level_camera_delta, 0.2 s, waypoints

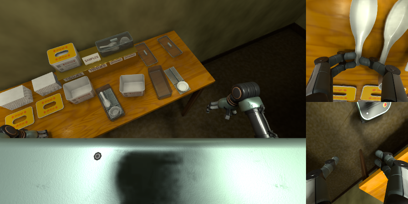R 360 687 252, 0 100 0, -94 0 33, 87, tips 0 -53 146, 12 52 147, -12 51 147. L -670 820 135, -5 99 11, -87 1 -48, 5, tips 0 13 130, 12 -10 131, -12 -9 131. Base. Head 0 65. Camera 834, 0 91 42, 100 0 0

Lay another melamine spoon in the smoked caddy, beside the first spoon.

R500500500500500500501t500500500i500500500m500500500 L500500500500500500495t500497498i500503499m500501499 B500500500
